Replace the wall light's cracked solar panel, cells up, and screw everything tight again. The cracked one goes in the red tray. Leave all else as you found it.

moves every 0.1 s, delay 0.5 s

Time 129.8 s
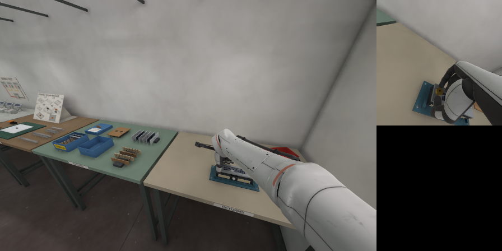C526 R543625380502600503552496585015t524541655i525592656m509562605r486557594l470555585e542536248

R500500500498549499500
R499501500498549500500
R499501500499549500500
R499501500499536500500
R500501500498516500500
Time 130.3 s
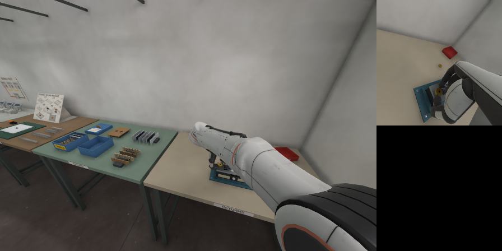C526 R543624379504600502598496521015t524541655i525592656m509562605r486557594l470555585e537538270

hold
hold
R501500499500500500500
Rt500505500i500495500
hold
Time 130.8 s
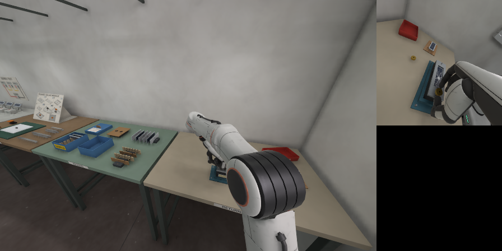C526 R542625379504600498588496453015t524541655i525592656m509562605r486557594l470555585e532547293

Ri500495500
Rt500498500i500495500
Rt500499499i500499499
Rt501501498i501498498m500500499r500501499l500501498
Rt501505498i501496498m500499495r500500496l501500496
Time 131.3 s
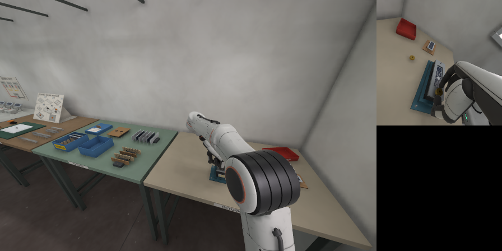C526 R542625379504600497588495453010t524544655i525589657m509562605r486557594l470555585e532547293

Rt501505498i501495498l501501496
R501498499500496500500t500505498i500494498m500500495r500500496l501501496
R501498500500488500500t500505499m500500495r500500496l501501496
R501498500500475500500r500500496
R501498499501461500500i501494498m500500496r500501496l500501497
R501498498501453501500t500506498m500500496r500501496l500501497
R501498499501453501500
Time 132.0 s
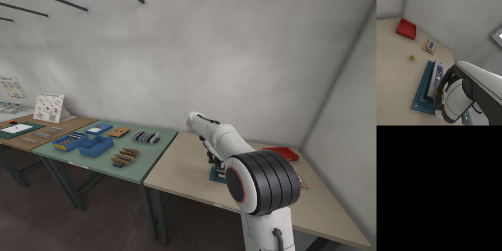C526 R542625379504600497589495454008t525545654i525587656m509561601r486557590l470556581e532547293

R501498499501453500500m500501496r499501496l500501497
R501498499501453500500
R500498499502455501500
R500498499502460501500t500505498m500502498r500502498l500501499
R500499499502463501500
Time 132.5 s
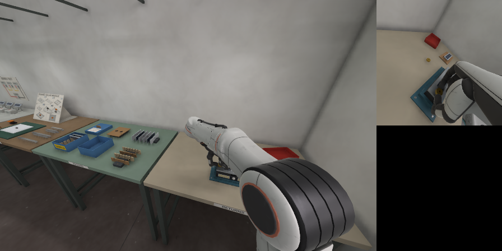C526 R543625380504600499599496515007t525545654i525586656m509561594r487558584l470558576e536539271

R500499499502469501500
R501498499502476501500r499502499
R500499499501480501500
R500499500501481501500
R501499500501481501500
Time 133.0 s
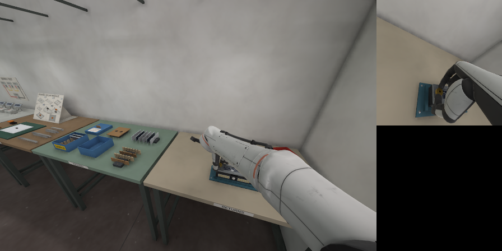C526 R543625380504600502556496583008t524546654i525587657m509563590r486559580l469559573e542536249

R501499499501481500500
R501499499500481500500
R500499500500480501500
R500499500500481501500
R500499499500481501500
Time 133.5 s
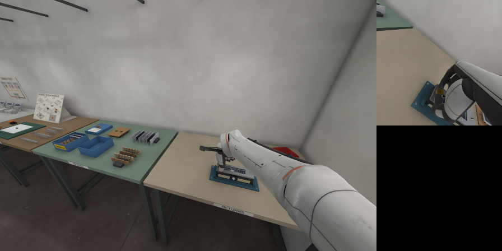C526 R543625380502600504514496599008t524546654i525587657m509564589r485561579l469560573e542537245

R500499499500479501500
R500499500500476501500
R500499500500474501500
R500499500500473501500
R500499500500469500500
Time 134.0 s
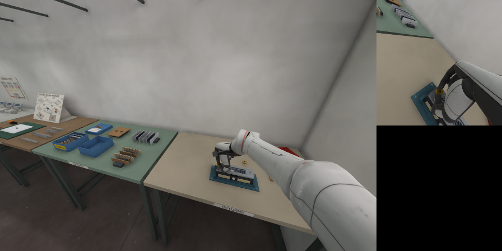C526 R543625380500600504474496597008t524546654i525586657m509564589r485561579l469560573e541536249

R500499500500464500500
R500499500499460501500
R500500500499455501500
R500500500499460500500t500503499i501496498
R500500499498478500500t500501500i500499500
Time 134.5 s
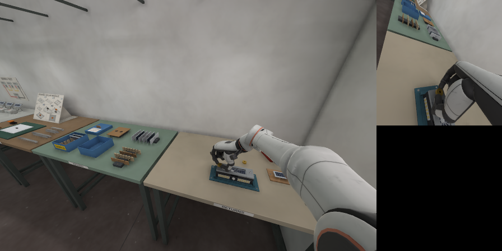C526 R542625381498600504436496576008t524545654i525586657m509564589r485561579l469560573e545537262

R500499499498502500500t500499500i500501500
R501499499499526500500t500498500i500502500
R501499498500542500500t500498500i500502500
R501499498500544500500t500498500i500503500
R501499498501542499500t500497500i499503500
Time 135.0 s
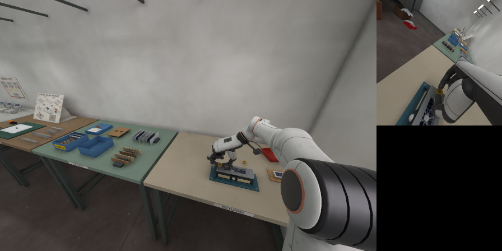C526 R542625381496600503401495514009t524545654i525586657m509564589r485561579l469560573e551543283

R501500498501536499500t500498500i499504500m500498507r500498506l501497504
R501499498502530499500t500499500m500499508r500498505l500498504
R501499499502527499500m500500508r500497510l501497507
R501499498501526499500m500500508r500499506
R501499498501524498500m500499507r500500505l501500502
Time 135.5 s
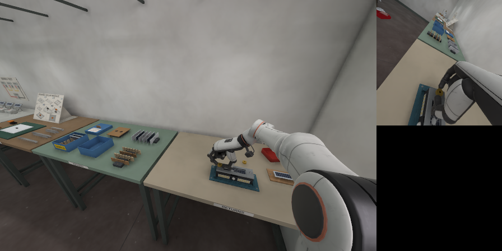C526 R542625381496600502424496565013t524542655i525589657m509564589r485561579l469560573e545537264

R501499499501521498500m500499506r500500503l501500502
R500499499501520499500r500500503l501500502
R500499499501519499500r500500503l500500502
R500499499501519499500r500499502l500500503
R500499500500519499500m500500501
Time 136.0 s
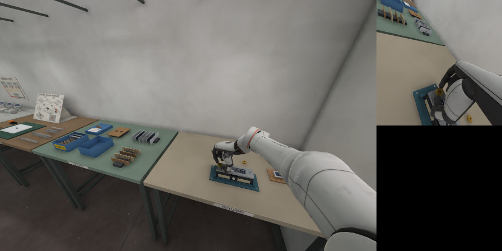C526 R543625380498600503470496595016t524540655i524593657m509563601r486558589l469556580e542536250

R499499500500520499500r500499501
R500499500500521499500
R500499499500520499500
R500499500500520499500
R500499500500524499500
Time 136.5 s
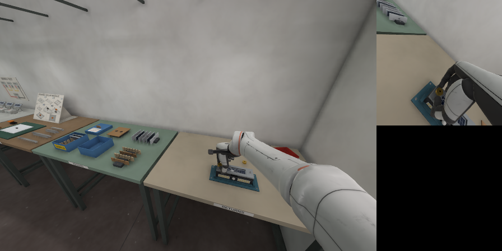C526 R543625380500600504507496600016t524540655i524593657m509562605r486557593l469556583e542537245

R500500500500532498500
R500500499500538498500
R499499500500542499500
R499499500499545499500
R499500500499547499500
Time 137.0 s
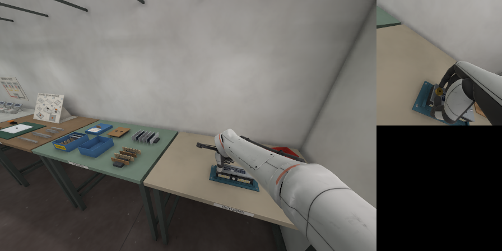C526 R543625380502600503545496589015t524540655i524593657m509562605r486557594l469556584e542536248

R499501500499548499500
R499501500498548500500
R499501500498548500500
R499501500498540500500
R500501500498520500500
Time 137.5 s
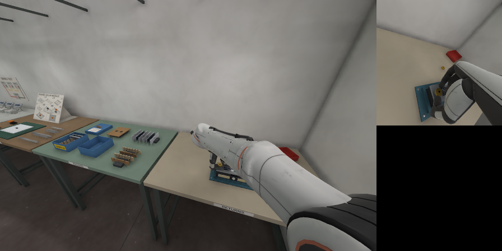C526 R543624380504600502597496524015t524540655i524593657m509562605r486557594l469556584e537538269

R501500500
hold
hold
Rt500505500i501494500
hold
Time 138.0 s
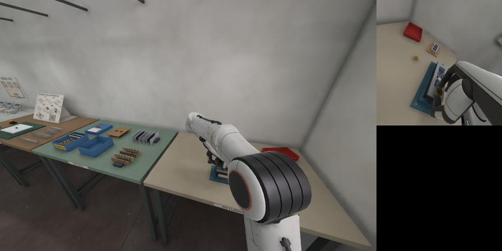C526 R542624379504600498589496454015t524540655i524593657m509562605r486557594l469556584e532547293

Ri501494499
Rt500502500i500494499
Rt500498499i500498499
Rt501500498i501497498m500500498r500501498l501500499
Rt501503498i501495497m500499495r500500496l501501496
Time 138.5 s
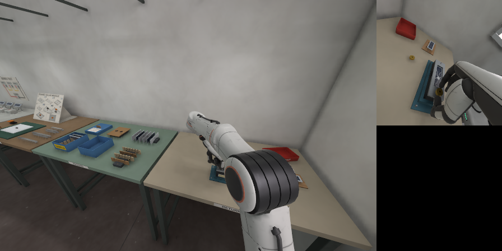C526 R542625380504600497588495453012t524543655i525590657m509562605r486557594l469556584e532548294

Ri501494497r500500496
R500499499501496500500t500505499i501493498m500500495r500500496l501501496
R501499499501489500500m500500495r500500496l501501497
R501499499500478500500r500501496l501501497
R501499499500464500500m500500496r500501496l500501497
R501498499500455500500m500500496r500501496l500501497
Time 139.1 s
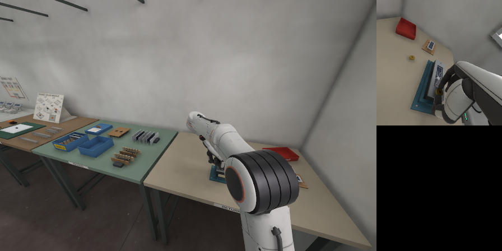C526 R542625380503600497588495453008t525545653i525586656m509561601r486557590l470557581e532548294

R501498499501453500500m500500496r500501496l500501497
R501499499501453500500m500501496r500501496l500501497
R501499499501453501500
R501499499502455501500m500502498r499502498l500500498
R501499499502460501500
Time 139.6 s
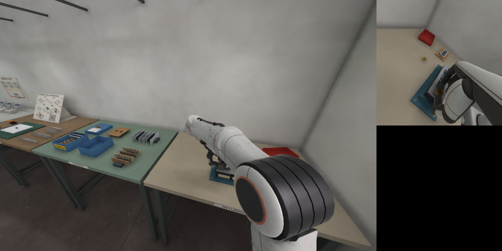C526 R543625380504600498600496503007t524545654i525585657m509561594r486558585l470558576e534541278

R501499499502463501500
R501499499501468501500m500501499r500502499
R501499499501475501500
R501499499501479501500
R501499499502480501500
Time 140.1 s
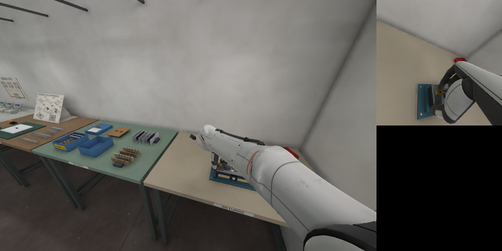C526 R543625380504600502564496577008t524545654i525585657m509563590r486560580l469559573e542536253

R501500499501481501500
R501500499501481501500
R501499500500480501500
R501499499500480501500
R500500499500481501500
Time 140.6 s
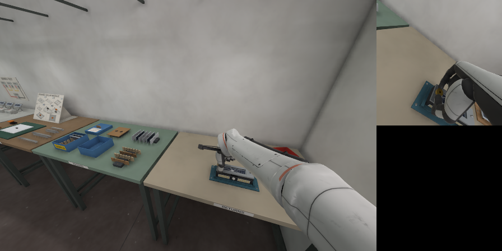C526 R543625380502600503519496598009t524545654i525585657m509564589r486561580l469559572e542537245

R500500499500481501500
R501500500500479501500
R501499500500476501500
R500499500500474501500
R500499500500474502500
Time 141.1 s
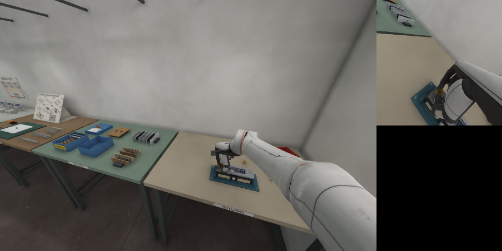C526 R543625381501600504482496598009t524545654i525585657m509564589r486561580l469559572e541536248

R501497500500483502500
R501494499
R500491499499499501500
R500490499
R500493499
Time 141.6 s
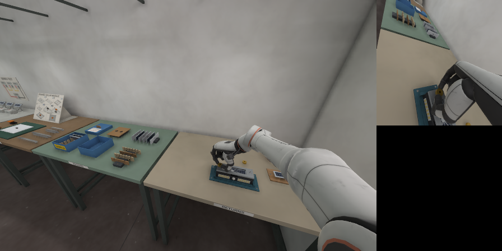C526 R542625381499600505439496579009t524544654i525585657m509564589r486561580l469559572e543537258

hold
hold
hold
hold
Rt502505498
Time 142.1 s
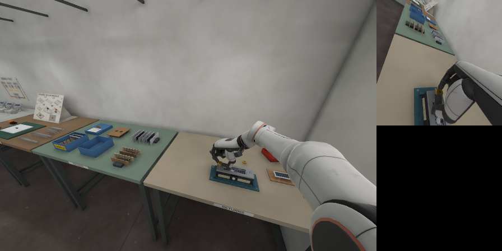C526 R542621381498600504437496578009t524544654i525585657m509564589r486561580l469559572e544537259

hold
R499499500
hold
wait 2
R503499507500502500500
R506498517500504500500
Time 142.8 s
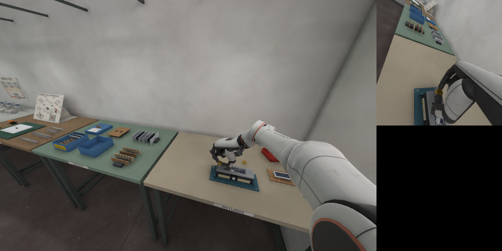C526 R542621381498600504437496578009t525544654i525585657m509564589r486561580l469559572e544537259

R510498528500509500500
R513499536501513500500
R514501540501516500500
R515503541501519499500
R514512540501519499500
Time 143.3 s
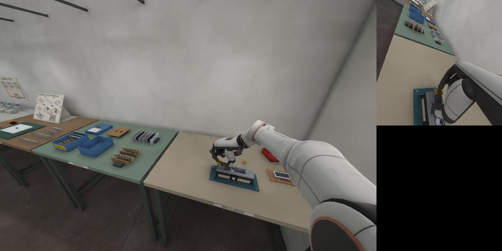C526 R543621384498600504439496579009t525544654i525585657m509564589r486561580l469559572e545537262

R512522536502518499500
R509531525502515499500
R505533513502511499500
R502529505502506500500
R501520501
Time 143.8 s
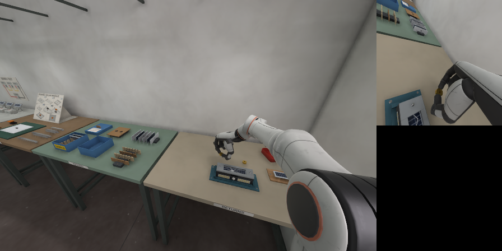C526 R550622404499600503463497593009t525544654i525585657m509564589r486561580l469559572e547540277

R501510499
hold
hold
hold
hold
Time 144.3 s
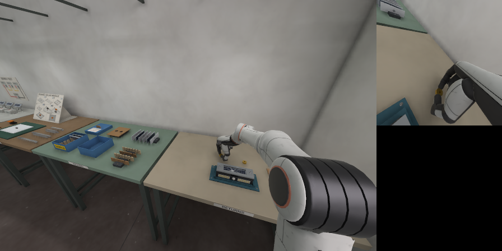C526 R553638414499600503482497598009t525544654i525585657m509564589r486561580l469559572e548543284

R500500499
hold
R500501498
R500502499
R500503499
R500503499
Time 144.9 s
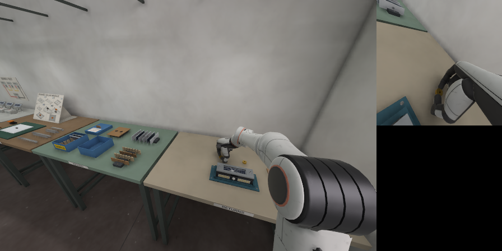C526 R553640414500600504482496598009t525544654i525585657m509564589r486561580l469559572e548543284

R500503499
R500499499
hold
hold
Rt500505499
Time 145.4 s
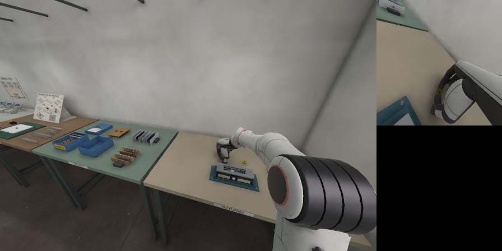C526 R553641414500600504482496598009t525544654i525585657m509564589r486561580l469559572e548543285

hold
hold
Rt500504498i501496498
R501499499t500502499i500498499
Rt500499500i500501500
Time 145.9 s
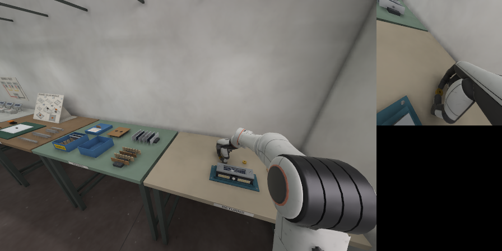C526 R553641414500600504482496598009t525544654i525585656m509564589r486561580l469559572e548543285

hold
Rt501498500i500502500
Rt501497500i500502500
Rt500494501i499506500m500499502r500499501l500499501
Ri499507500m500499507r500497504l501498505
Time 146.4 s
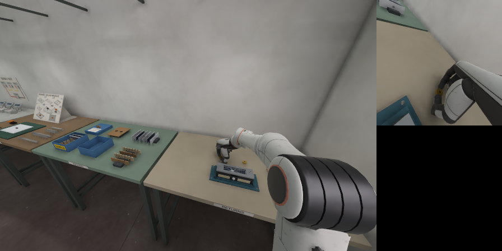C526 R553641414500600504482496598009t525544654i525585656m509564589r486561580l469559572e548543285

R500499499t499498501m500499508r500495506l500498504
Rm500500509r500498509l501498508
Rt499501500m499500508r500499506
Rm499499507r500499504
Rt500501500m500499505r500500503l501500502
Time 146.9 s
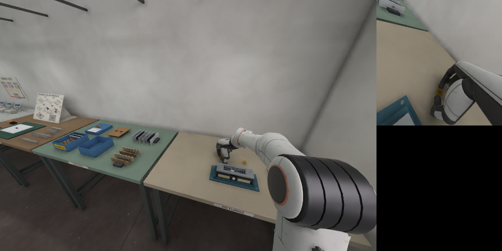C526 R553641414500600504482496598016t525539654i525591657m509563590r486561580l469559573e548543285

Rr500500503l500500503
Rr500500503
Rr500500502l500500502
hold
hold
